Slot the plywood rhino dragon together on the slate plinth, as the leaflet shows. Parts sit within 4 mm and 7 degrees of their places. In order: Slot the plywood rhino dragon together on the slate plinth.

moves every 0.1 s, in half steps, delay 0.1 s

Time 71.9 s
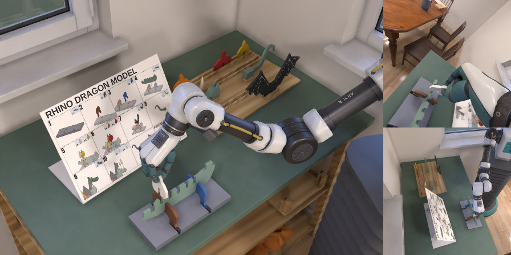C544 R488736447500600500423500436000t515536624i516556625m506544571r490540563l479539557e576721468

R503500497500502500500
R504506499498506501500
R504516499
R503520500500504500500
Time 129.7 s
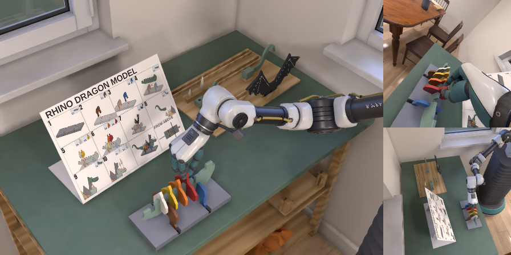C544 R505750462496600494421493439000t515535624i516555626m507544571r490541563l479539557e601724495

R504496499
hold
hold
hold
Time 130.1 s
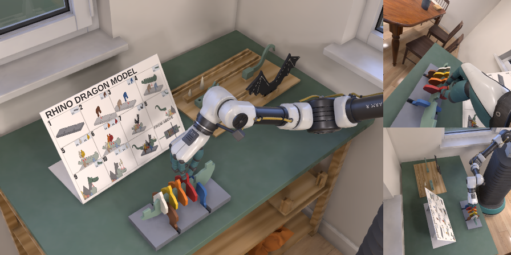C544 R505750462496600494421493439000t515535624i516555626m507544571r490541563l479539557e601724496

Rt501502499i500498499
Rt500499500i500499500
Rt500498500i500502500
Rt500496500i500504500
hold
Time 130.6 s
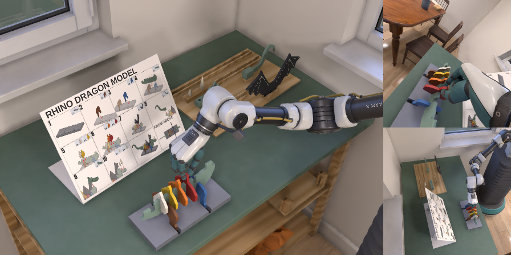C544 R505750462496600494421493439002t515534624i516556626m507544571r490541563l479539557e601724496

Rt500499500i499505500m500500501r500500501l500500501
Rt500501500i499503500m500500502r500500502l500500502
Rt500502500
R502494499m500500502r500500502l500500502
R502490499i500500499
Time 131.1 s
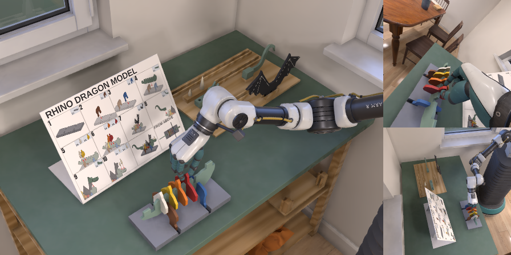C544 R505750462496600494421493439005t515532624i515561626m507544572r490541564l479539558e601724496

R503482497
R503472497
R502462499
R503454500
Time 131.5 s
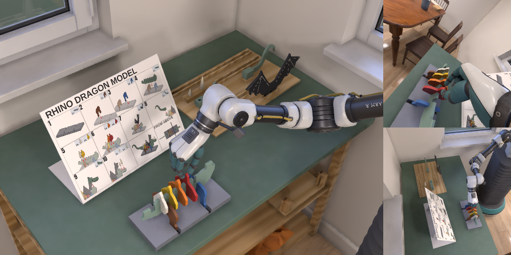C544 R505747462496600494421493439004t515533624i516561625m507544574r490541566l478539559e601723496

R504454499
R504462499
R502470499
R502478499
